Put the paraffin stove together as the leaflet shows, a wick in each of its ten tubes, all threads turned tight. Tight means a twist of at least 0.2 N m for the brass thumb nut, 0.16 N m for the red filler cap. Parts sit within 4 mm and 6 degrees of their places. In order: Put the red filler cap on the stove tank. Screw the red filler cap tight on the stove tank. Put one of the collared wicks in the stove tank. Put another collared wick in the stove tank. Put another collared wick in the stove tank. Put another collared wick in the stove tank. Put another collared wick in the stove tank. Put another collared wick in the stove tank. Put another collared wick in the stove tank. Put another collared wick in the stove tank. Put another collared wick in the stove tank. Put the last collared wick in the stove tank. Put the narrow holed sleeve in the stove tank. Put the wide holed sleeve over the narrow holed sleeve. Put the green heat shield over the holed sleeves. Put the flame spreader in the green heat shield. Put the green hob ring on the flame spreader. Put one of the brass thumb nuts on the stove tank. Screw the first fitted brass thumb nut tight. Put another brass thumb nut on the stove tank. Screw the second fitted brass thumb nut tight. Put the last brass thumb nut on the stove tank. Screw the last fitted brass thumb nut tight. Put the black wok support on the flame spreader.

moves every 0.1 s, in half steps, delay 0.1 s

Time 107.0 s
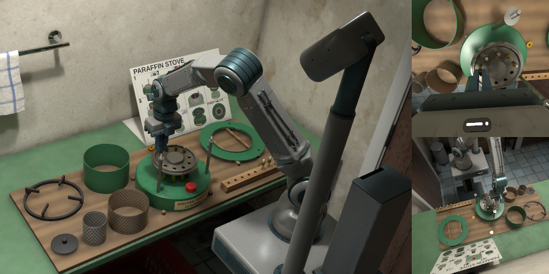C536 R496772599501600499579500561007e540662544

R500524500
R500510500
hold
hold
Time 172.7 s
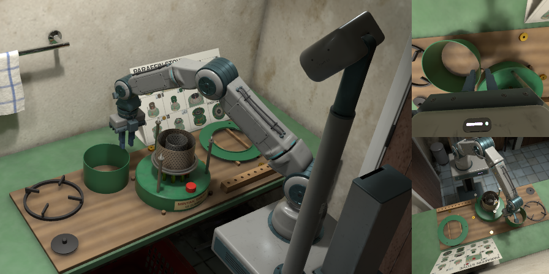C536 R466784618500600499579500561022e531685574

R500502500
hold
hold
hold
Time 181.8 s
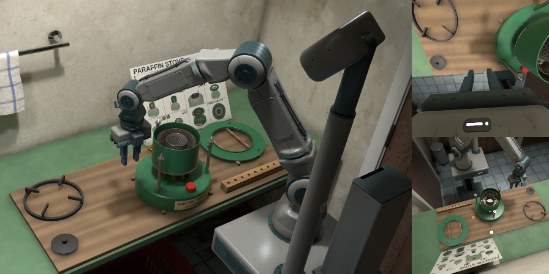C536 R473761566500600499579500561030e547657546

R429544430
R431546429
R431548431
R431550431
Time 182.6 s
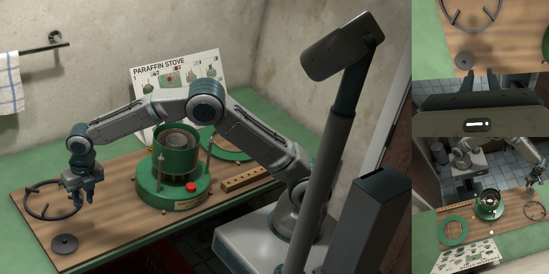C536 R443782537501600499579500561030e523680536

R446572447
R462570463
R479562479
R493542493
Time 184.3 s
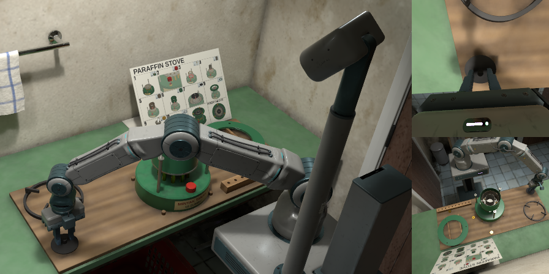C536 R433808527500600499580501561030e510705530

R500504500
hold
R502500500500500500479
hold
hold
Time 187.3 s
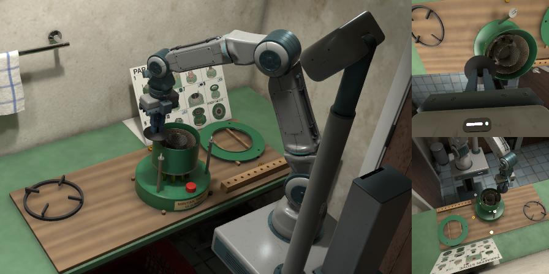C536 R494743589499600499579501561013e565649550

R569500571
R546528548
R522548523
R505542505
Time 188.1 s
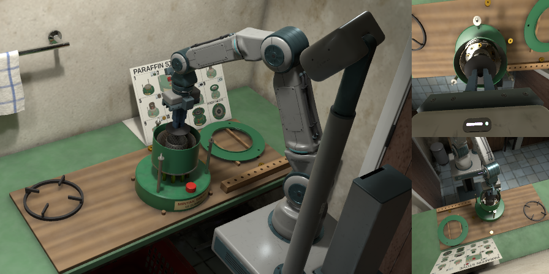C536 R508748604499600499579501561013e568648555

hold
R502500500
hold
R500500500
hold
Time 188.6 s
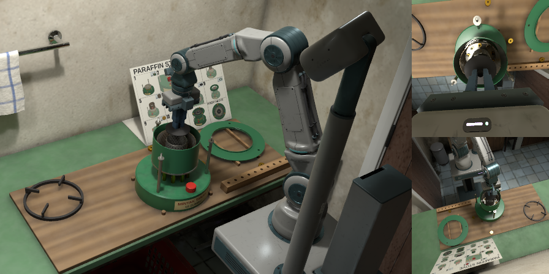C536 R508749604500600499579501561013e568648555

R500502500
R502512502
R502524502
R502534502
R500536500e482510503
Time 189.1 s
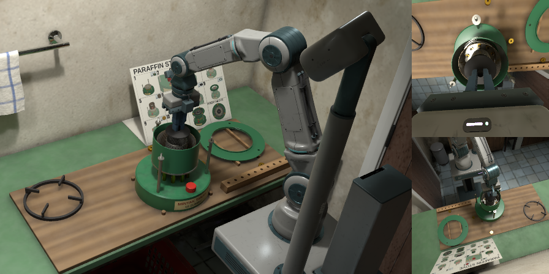C536 R508752604500600499579501561013e567649556

R500530500
R500520498
R502516500
R502514500
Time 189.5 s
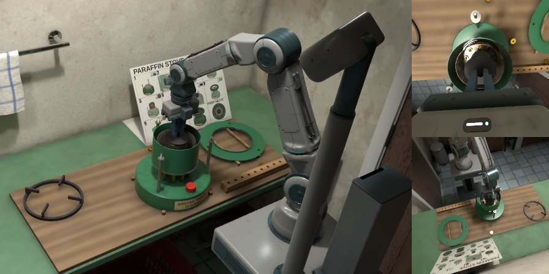C536 R508758604500600499579501561013e564651556

R500510500
hold
hold
R500502500500500500511
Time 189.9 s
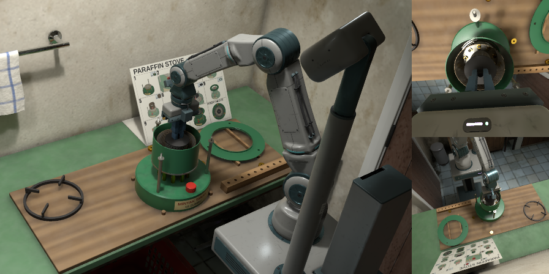C536 R508759604500600499579501561013e564651557

hold
hold
hold
R500484502
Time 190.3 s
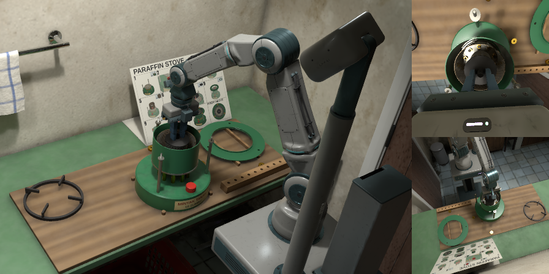C536 R508760604500600499579501561024e564651557

R501460504
R515442516500504502500
R538438537500506502500
R558452560498508502540
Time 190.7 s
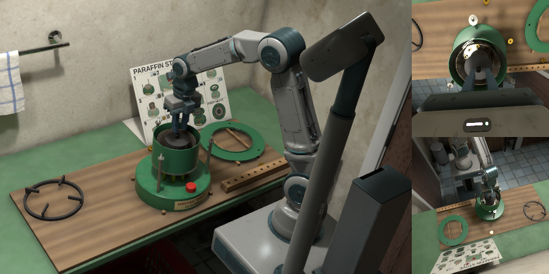C536 R510751606499600499580501560024e567649555

R570478572498508500540
R576504578498508500527
R576518578498508502500
R576524578500510502500
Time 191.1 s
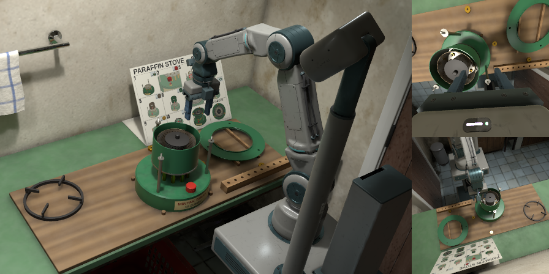C536 R525748621498600498583503555066e572648558

R576530578500508502500
R574536574498508502500
R574538574498508502500
R574540574500508500500
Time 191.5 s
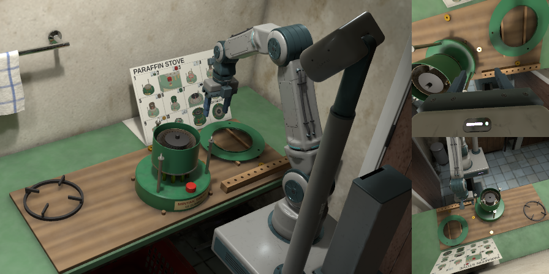C536 R540754637496600497587505550066e574651567

R572542572500508500500
R570546572500508502500
R570548572500508502500
R571550570500508502500
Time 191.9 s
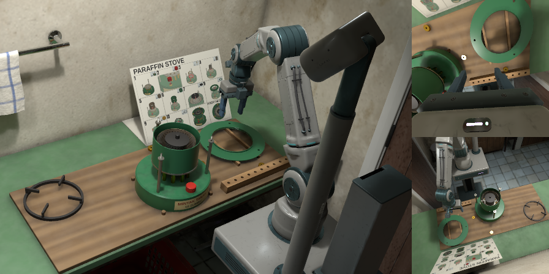C536 R555763652494600497589506545066e575657580

R569552569498508502500
R567556567498510502500
R567558567500510500500
R564560565500508500500
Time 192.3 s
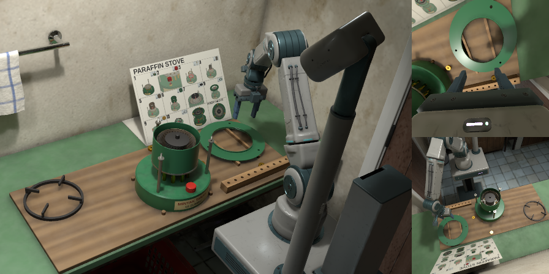C536 R569775667493600496592508538066e579666594

R562564563500508502500
R560570562500508502500
R557576556500508502500
R545576544500508502500
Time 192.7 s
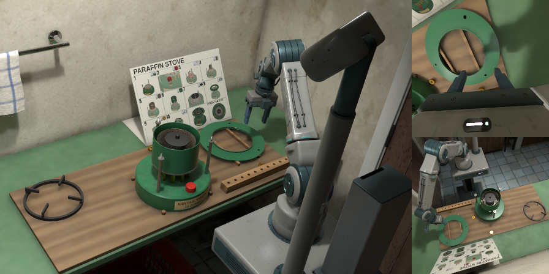C536 R582788680492600496594509533066e584679608

R528570528
R512552512500502500500e500540524
R501532504
R498514500
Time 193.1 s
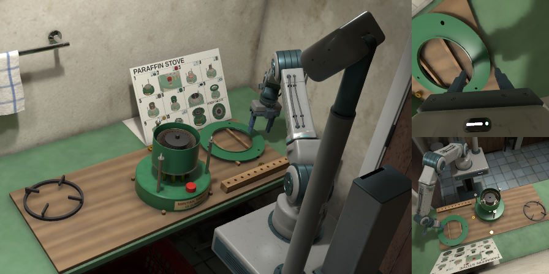C536 R587801685491599495595510530066e588691616

hold
R500500500
R500500500
hold
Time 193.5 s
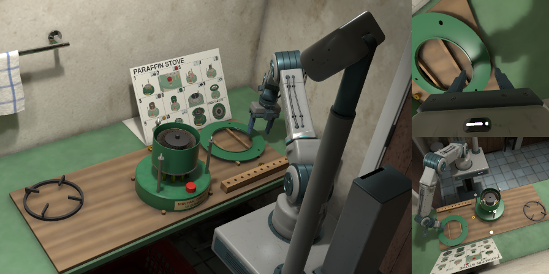C536 R587803685491599496595510530066e587692617

hold
hold
R500510502
R500520502502502500500
R500526502
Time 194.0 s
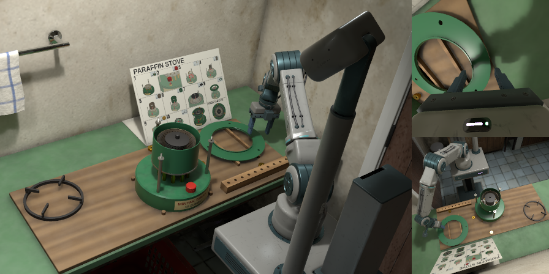C536 R587803685491599496595510530066e587693617

R498524500
R500520500
R500514500
R500508500
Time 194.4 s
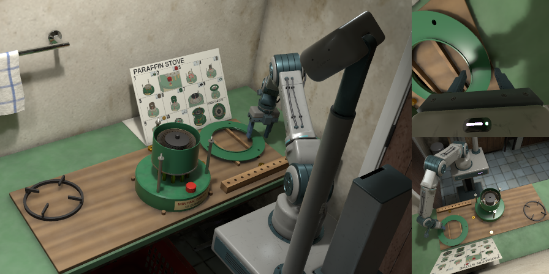C536 R587808685491600497595510529066e587696618

hold
R500502500
R500500500500500500464
hold
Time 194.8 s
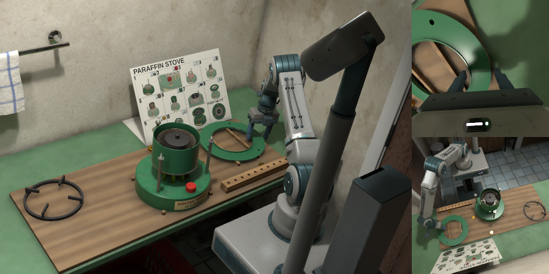C536 R587809685491600497595510529066e587696619

hold
hold
R500496498
R500476498500498502500
R498448498500494502500
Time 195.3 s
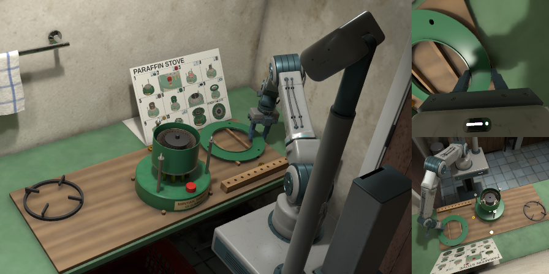C536 R587809685491600497595509529050e587696619

R493418495500490502500
R488400490498488500500
R481392483498486502500
R476396475498486502500
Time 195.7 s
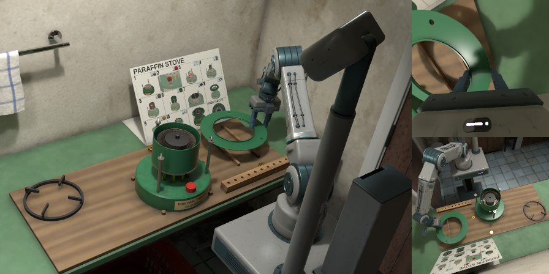C536 R586792684492600496593509537050e587687614

R467402467500486502500
R458408460500486500500
R450414453498486502500
R448420449498486502500
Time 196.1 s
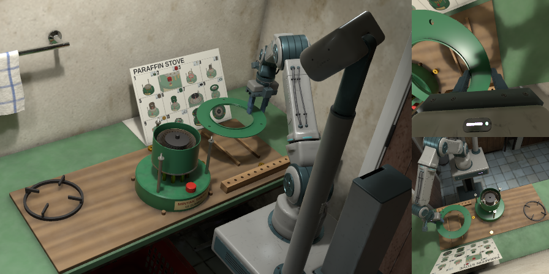C536 R578772677493600496588508547050e585673603

R443426446498486502500
R437432441498486502500
R434440435498486502500
R433446433498486502500
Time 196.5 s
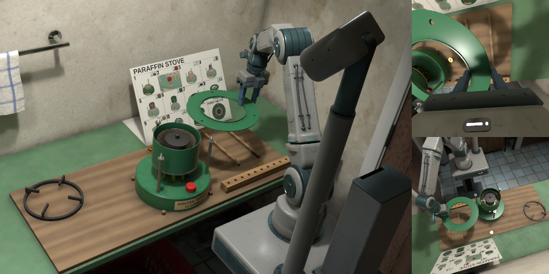C536 R566758665493600495583509556050e582662591

R431452431498486500500
R429456432496486501500
R425462430496486503500
R425468428498484502500
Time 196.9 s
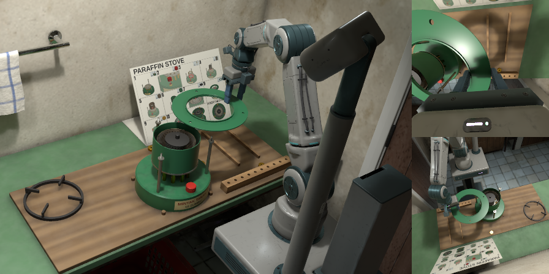C536 R552748651494600494577509564050e579655579

R424476426498484502500
R424482424498486502500
R424492426496486503500
R427498428498486502500
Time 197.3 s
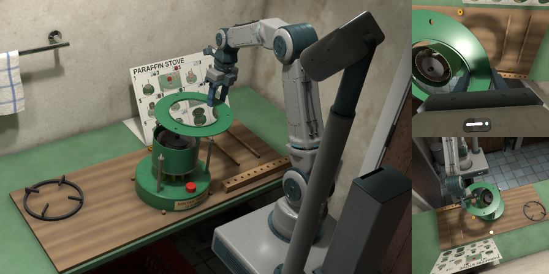C536 R536744635494600494569509572050e578650569

R441514442498488502500
R460522460498490502500
R481522481496494503500
R495516493
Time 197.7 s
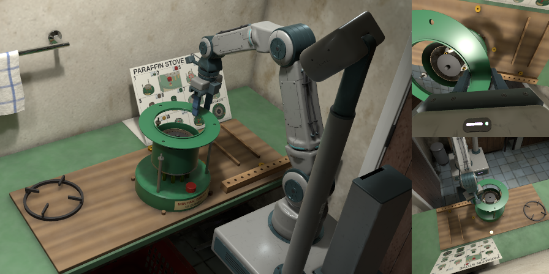C536 R525747624495600493563509577050e575649565

R500510498
R500508500
R500506500
R500504500
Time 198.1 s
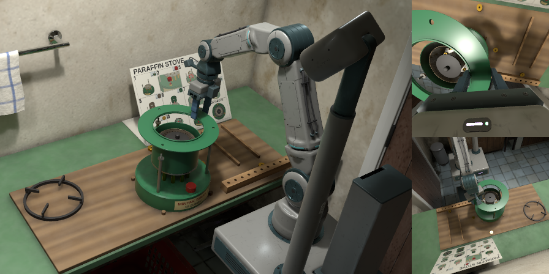C536 R525750624494600492563509577050e574650566

R500502500
R500500500496500503500
hold
hold
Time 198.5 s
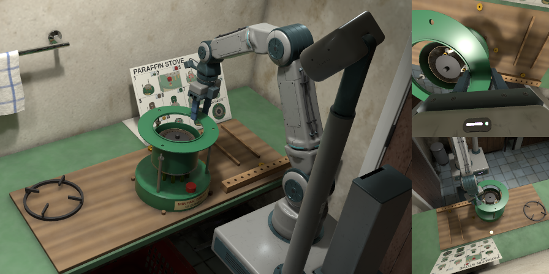C536 R525751624494599492563510577050e574650566

hold
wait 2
R500510498
R500520498500502500500
R500522498
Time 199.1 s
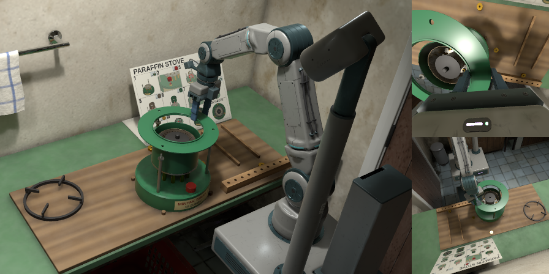C536 R525752624494599492563510577050e574651567

R500514498
R500510498
R500510500
R500512500
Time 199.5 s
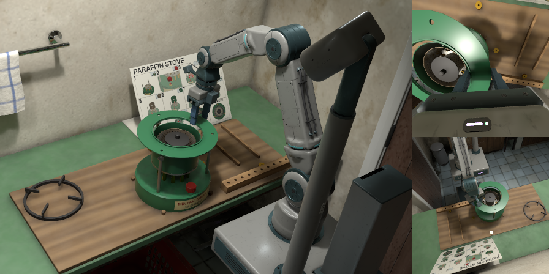C536 R525756624494600492563510577050e572651568

R500510498
R500504498500498500500
R500498500504498497500
R500496500506500497500
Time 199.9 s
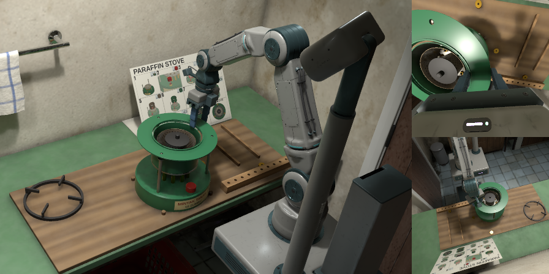C536 R525758624495600493563508577050e572652568

R500496500506500497500
R500496500504500497500
R500496500503500495500
hold
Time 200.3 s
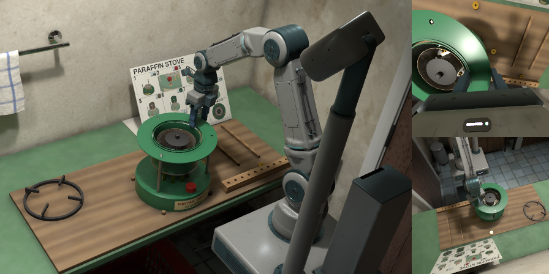C536 R524757624498600498563503578050e571651567

hold
hold
R502498500498500502506
hold
R500498498500500500510
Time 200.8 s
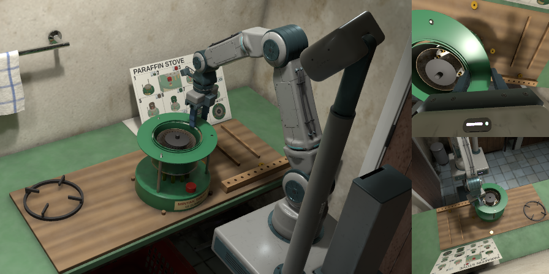C536 R525757624499600499563501577050e570651566

R500500498500500500508
hold
R500500500500500500500
R500486500
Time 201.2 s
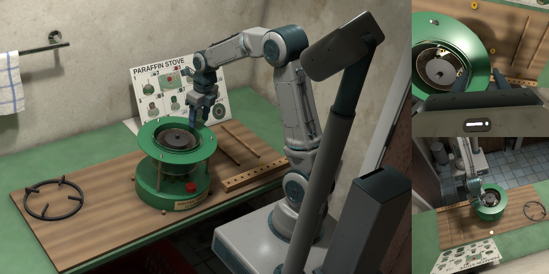C536 R525757624499600499563501577058e571651566

R500460500
R506432501498502498500
R517412506495504497500
R540426512491506493480
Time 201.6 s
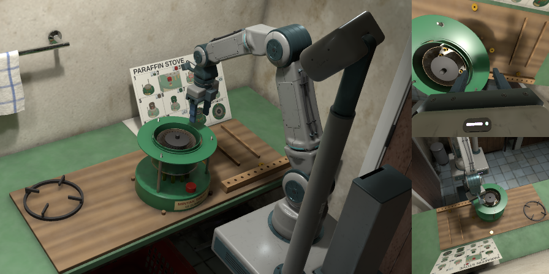C536 R525750624500600499564501577058e573650564

R570466522491508491500
R591510529489508492500
R596538530489508492500
R591554527489508492500e495514533
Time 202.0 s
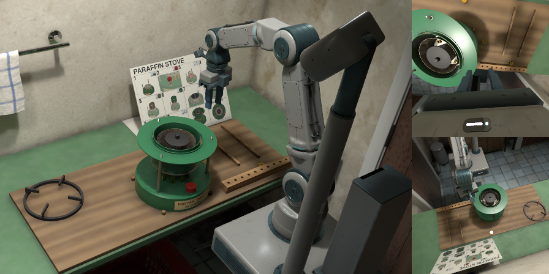C536 R538741628505600492567503574038e577648564

R587562525488508490500e492518538
R582566524490508489500
R581570524490508489500
R578572523490508489500
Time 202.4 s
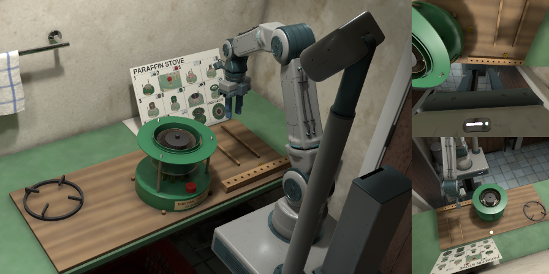C536 R556754634510598484572504569038e576652572

R574574521490508489500
R572576522490508489500
R570580520490506489500
R568582520490506489500
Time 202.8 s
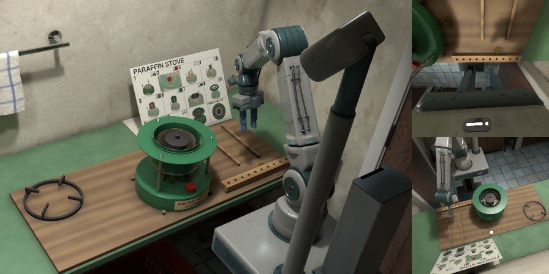C536 R572769638516596476576504565038e575659584

R563584517490508489500
R557588516492508489500
R548592513492508489500
R536588509493506491500
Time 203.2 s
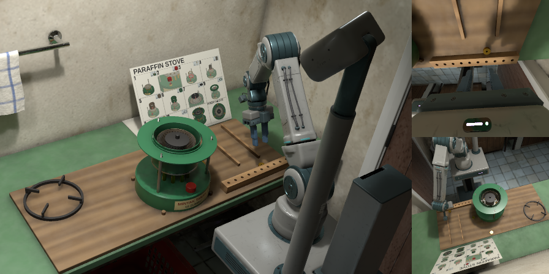C536 R585787642522592468580502561038e574671598

R519576505
R506556501500502498500
R502532498
R500514500
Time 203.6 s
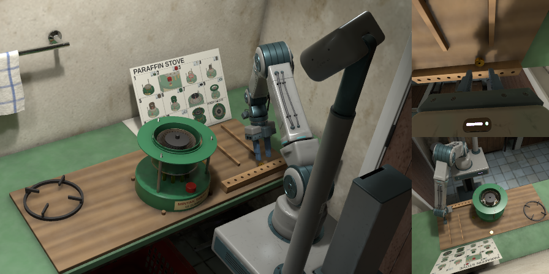C536 R590803643525590464582501558038e573683608

hold
hold
R500500500
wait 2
R498516498
